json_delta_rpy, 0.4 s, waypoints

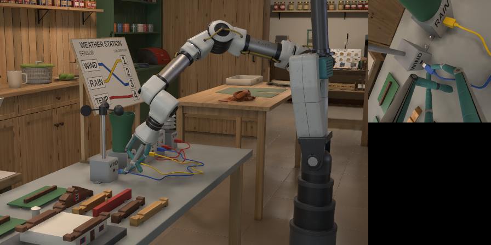R 631 230 809, 56 0 -83, -83 -3 -56, 40, tips 0 53 154, 13 3 201, -12 3 201. Base. Camera -299 1773 1305, 41 -90 -18, -91 -41 1

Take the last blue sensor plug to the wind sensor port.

{"arm": {"position": {"x": 10.2, "y": -0.7, "z": 0.5}, "rotation": {"roll": 0.3, "pitch": 0.1, "yaw": -0.4}, "grip": 0.14, "thumb": {"thumb_x": 0.0, "thumb_y": -0.1, "thumb_z": 0.1}, "index": {"index_x": -14.8, "index_y": -2.2, "index_z": -4.3}, "middle": {"middle_x": 14.8, "middle_y": -2.2, "middle_z": -4.3}}}
